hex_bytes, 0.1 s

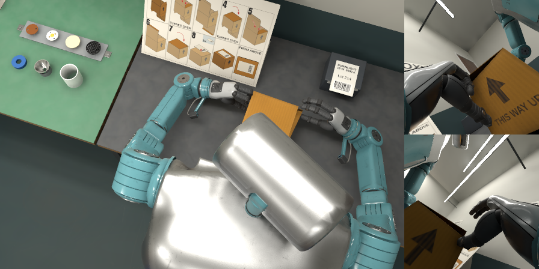R 300 1127 453, -90 19 39, -18 -98 7, 66, tips 15 6 125, 21 87 125, 4 87 125. L 153 1170 501, 90 38 -22, -37 92 9, 35, tips 15 17 121, 20 -31 93, 7 -35 93. Base. Camera 2102, 0 95 32, 100 0 0

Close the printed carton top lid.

80380280A80080080077B8008008008008008008008008007FC8058118008008009E2800800800800800800800800800800800800
